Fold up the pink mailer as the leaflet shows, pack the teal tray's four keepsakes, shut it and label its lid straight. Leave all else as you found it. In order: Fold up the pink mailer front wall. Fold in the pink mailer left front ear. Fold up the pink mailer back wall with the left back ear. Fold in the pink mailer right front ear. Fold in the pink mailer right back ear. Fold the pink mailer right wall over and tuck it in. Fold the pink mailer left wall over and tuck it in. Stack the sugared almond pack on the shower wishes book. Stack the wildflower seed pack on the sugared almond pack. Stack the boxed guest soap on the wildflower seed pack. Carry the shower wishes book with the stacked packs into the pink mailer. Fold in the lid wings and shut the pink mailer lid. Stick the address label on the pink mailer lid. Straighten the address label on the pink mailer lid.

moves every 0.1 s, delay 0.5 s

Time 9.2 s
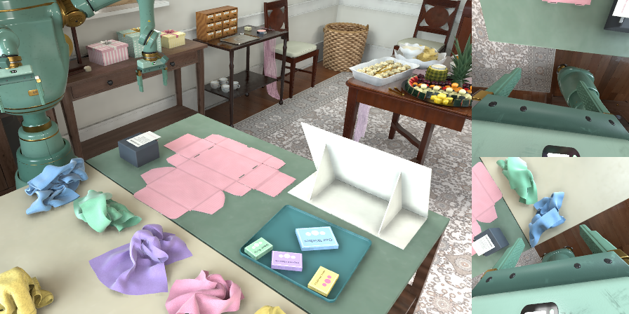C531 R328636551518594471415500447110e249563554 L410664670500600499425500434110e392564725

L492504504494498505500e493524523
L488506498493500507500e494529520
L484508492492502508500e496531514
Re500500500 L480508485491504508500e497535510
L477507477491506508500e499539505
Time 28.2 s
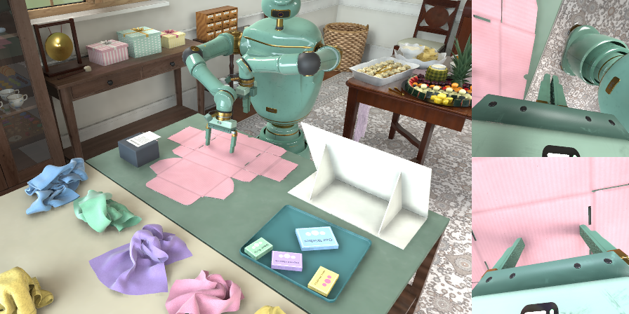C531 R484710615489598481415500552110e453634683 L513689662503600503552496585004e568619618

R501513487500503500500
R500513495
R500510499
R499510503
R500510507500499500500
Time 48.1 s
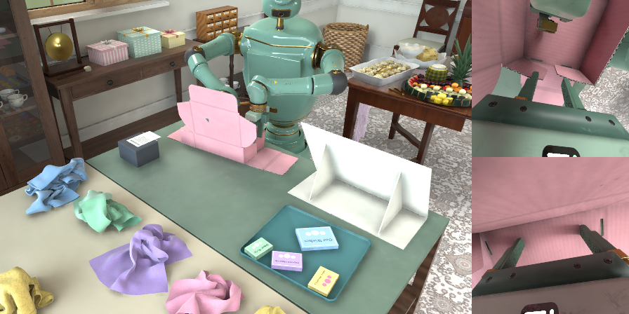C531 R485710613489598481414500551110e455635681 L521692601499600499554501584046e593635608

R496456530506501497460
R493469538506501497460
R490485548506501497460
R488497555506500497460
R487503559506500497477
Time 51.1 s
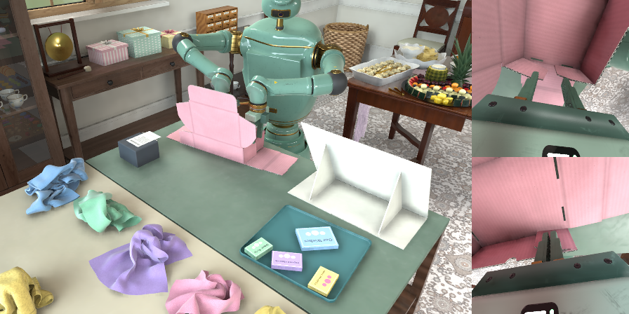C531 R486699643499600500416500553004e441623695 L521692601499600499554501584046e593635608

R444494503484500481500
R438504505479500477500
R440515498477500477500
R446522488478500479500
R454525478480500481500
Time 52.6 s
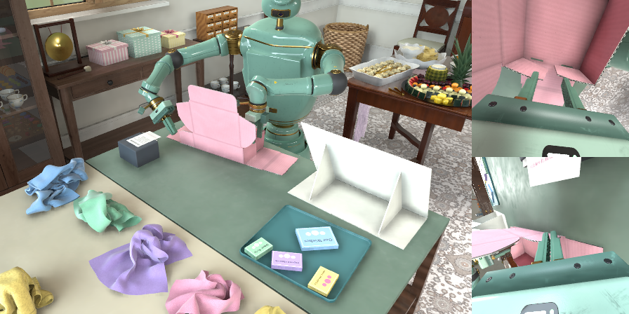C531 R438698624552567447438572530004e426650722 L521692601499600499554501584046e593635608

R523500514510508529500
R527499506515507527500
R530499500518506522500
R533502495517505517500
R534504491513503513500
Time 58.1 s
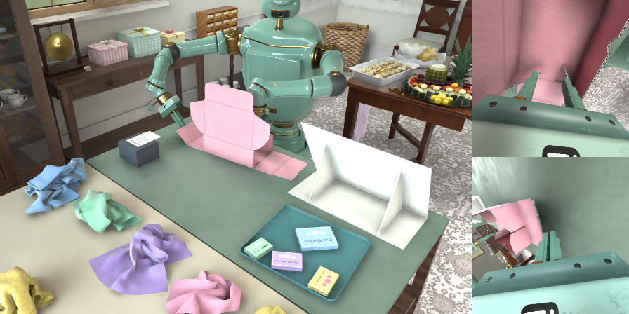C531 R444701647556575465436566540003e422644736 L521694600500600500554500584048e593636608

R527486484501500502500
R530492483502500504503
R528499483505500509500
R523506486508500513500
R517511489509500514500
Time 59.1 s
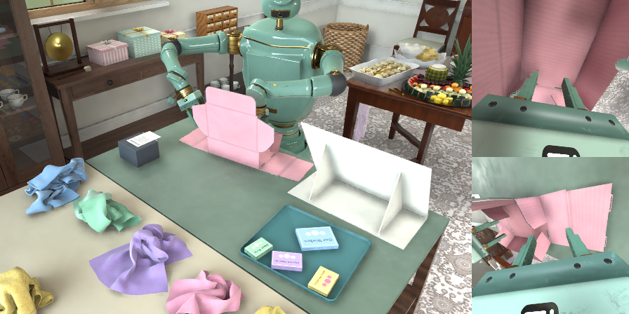C531 R467690633545585472428553545059e425635720 L521694601500600500554500584048e592635608

R496517502513500523492e527479467
R492516503508500519480
R489515501495501517500
R489513496481501518494
R491509495475500517500
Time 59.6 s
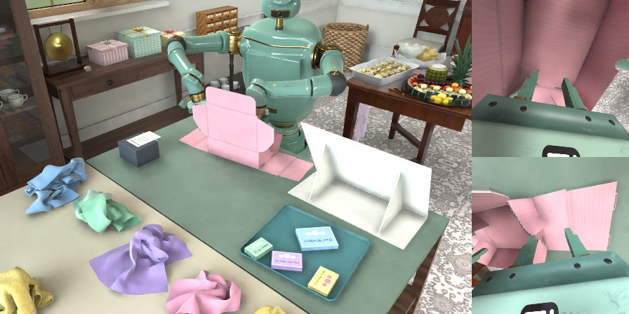C531 R472696630522597487418525551056e432629705 L521694601500600500554500584048e592635608

R492505495476499514477
R496503497485499507500
R499502500494500502500
hold
hold
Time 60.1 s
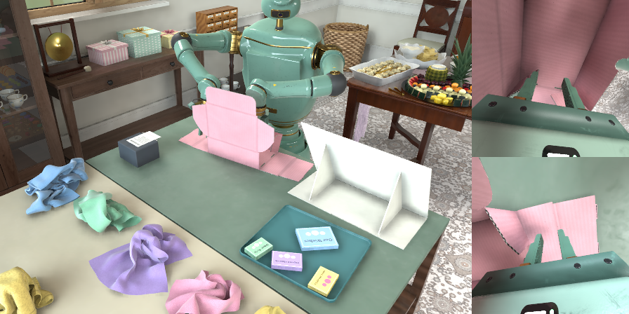C531 R467704630486597480415499553030e440622696 L521694601500600500554500584048e592635608

R500506500
R499511501
R499513501
R500512500
R501511500
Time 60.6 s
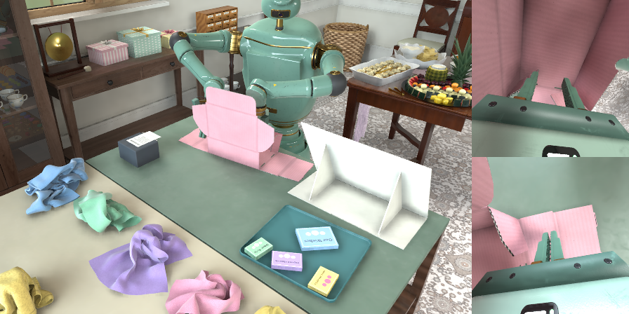C531 R465704629477590463415500553004e437622699 L521694601500600500554500584048e592635608

R500510501
R500509501
hold
hold
hold
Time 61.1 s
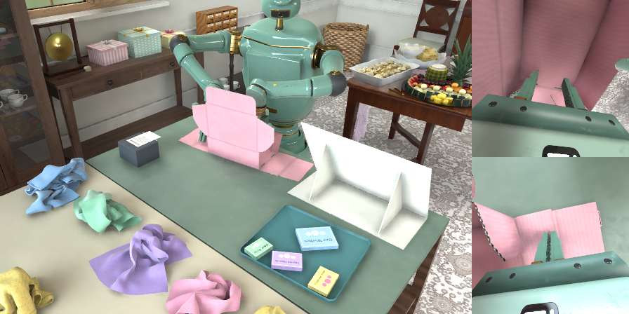C531 R465709629477590463415500553004e437625699 L521694601500600500554500584048e592635608

hold
hold
hold
hold
hold
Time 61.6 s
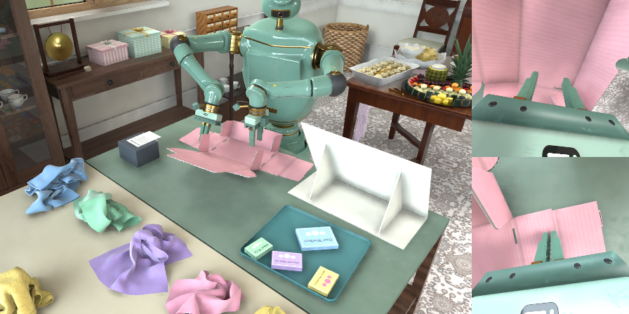C531 R465709629477589462415500553004e437626698 L521695601500600500554500584048e592636608

R498495502502500499500 L499514500
R494482505504500498500 L499526500
R481480515509500494500 L500529500
R468489528516500490500 L501525501
R458497535521500488500 L500523501
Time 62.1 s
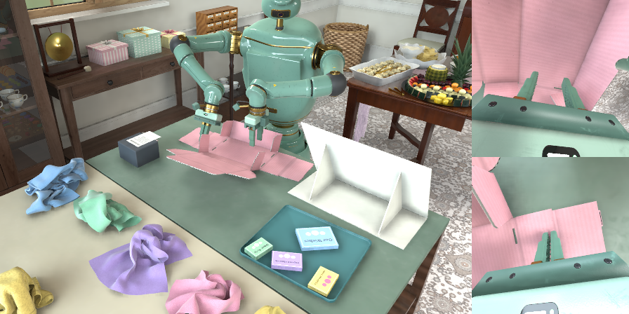C531 R465709629477589462415500553004e437626698 L521695601500600500554500584048e592636608

R457503535522500489500 L500520500
R466513527518500492500 L500517500
R477521518513500495500 L501514501
R488521509507500498500 L501514501
R496517502
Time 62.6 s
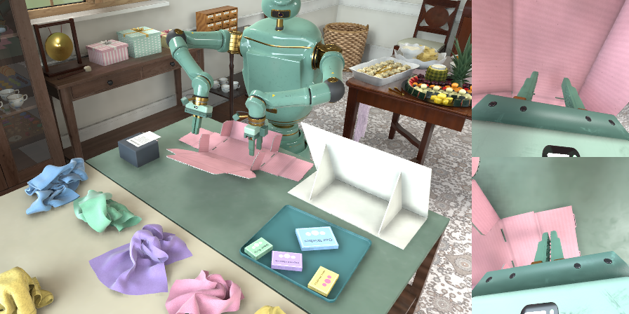C531 R455703637486597478415499553004e433621706 L521707601500600500554499584048e592642609

R499511499
R499505499
hold
hold
R505503498
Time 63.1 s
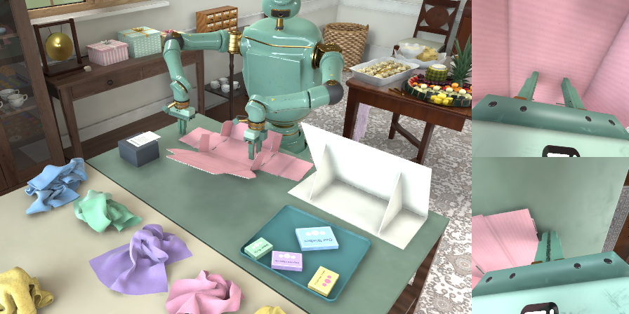C531 R441710648497600502415496552004e429626711 L520710601500600500554500584047e591645609

R511502497501501501500
R513502496
R509502496500501500500
R505500497499500499500e501495499
R504498497499500497500e500494502
R504493497496500493500
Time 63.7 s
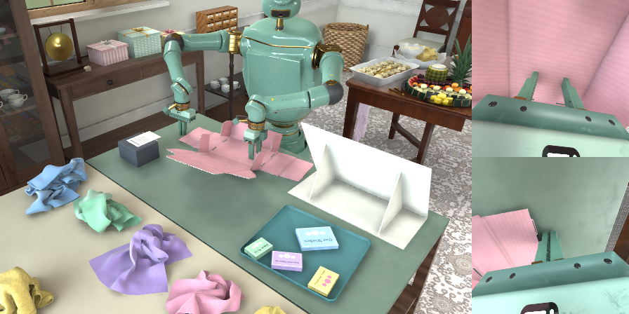C531 R443711647496600502415496552004e430627710 L520710601500600500554500584047e591645609

R505490497493500489500
R506489497491500484500
R507489496489500481500
R509489494487499480500
R512491493487499480500
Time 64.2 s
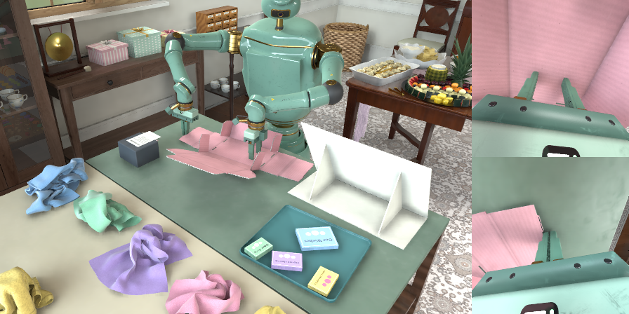C531 R445710647498600502415497553003e431626709 L520710601500600500554500584047e591645609

R515493491488500481500
R518496489490500482500
R518498488490499484500
R517500488491499486500
R516503489493500489500
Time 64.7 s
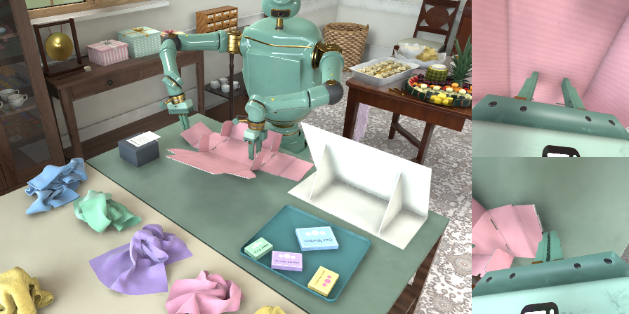C531 R448703645527595482420532550003e425630721 L520710601500600500554500584047e591645609

R516505489495500492500
R513504491497500495500
hold
hold
hold
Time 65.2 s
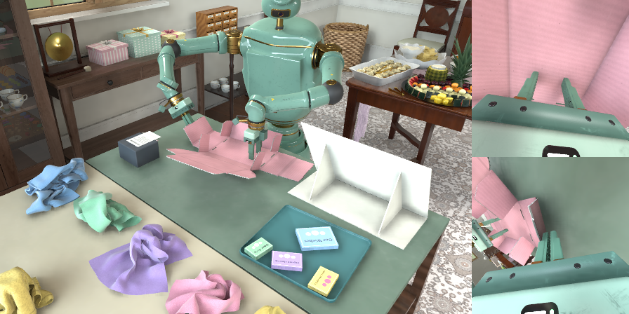C531 R455701640551580468432560542004e423639727 L520710601500600500554500584047e591645609

R510502493
R518502488e503494486
R520504486
R517507488
R514509491
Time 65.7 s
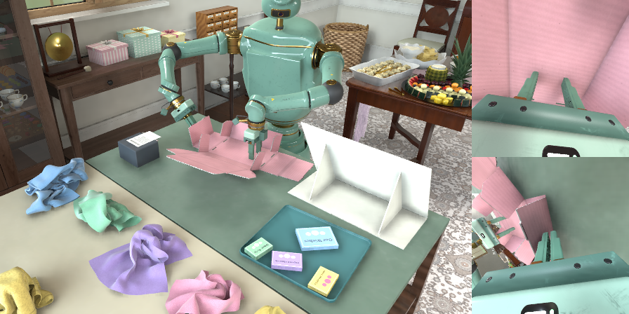C531 R460701638557574464437567539004e423642727 L520710601500600500554500584047e591645609

R510509493
R506506496
R501501499501500501500
R491488505502500503500
R482475510504500505500
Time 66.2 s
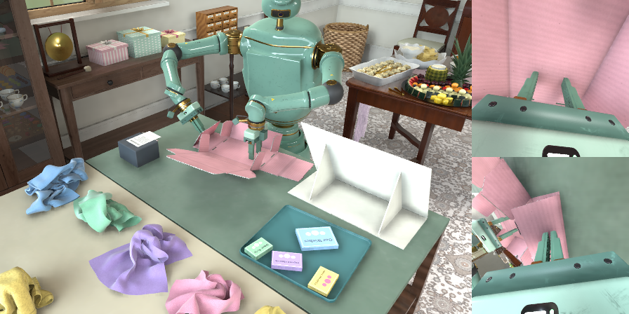C531 R468703633557574464437567539004e425642721 L520710601500600500554500584047e591645609

R481466510506500509500
R486464507508500512500 L501510501
R501465497511500518500 L502490499
R515468486513500524500e525446460 L503466498
R531479476509501525500e537449449 L503446497
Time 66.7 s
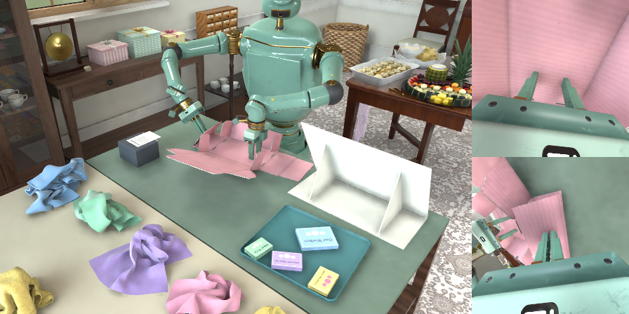C531 R467700633554576465435564540004e425640720 L520710601500600500554500584047e591645609

R543492469504502522540 L503444496
R547502465501502520540 L502454486
R548506464500502519540 L502468473501500499500
R544513466500502517520 L503483459
R537523469500501513500 L503495450501500499540
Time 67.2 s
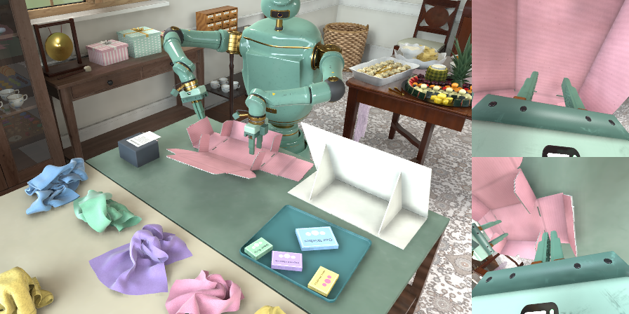C531 R466684633532592479422538549004e429620713 L521704600500600500554500584048e592641608

R526539473499501508500 L503506451501500499540
R517550478499500503540 L502514460501500499540
R510550486499500501540e519533484 L502525477500500500522
R506543492499500500526e513526490 L501532492499500500500
R503531496 L500527499
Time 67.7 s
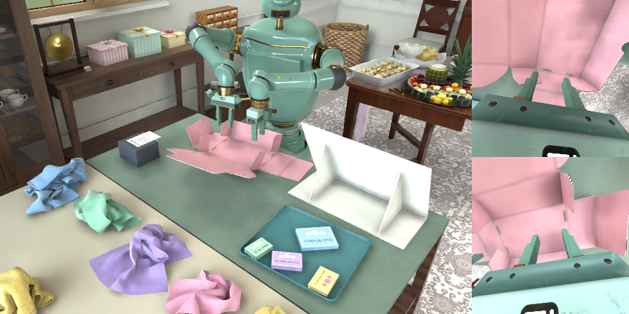C531 R489684615496598483415506553044e457609685 L522682589501600501554499584048e591630609

R501520499 L499518501
R499510500 L500510501
R500508501
R500510501 L500504500
R500512501
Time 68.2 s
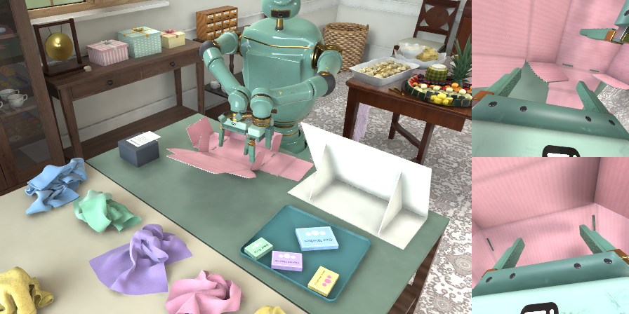C531 R499708605489598483415499553110e473625673 L524692572502600504554496584110e582636610

L500502499
hold
hold
hold
R500513501 L501502507500496500500
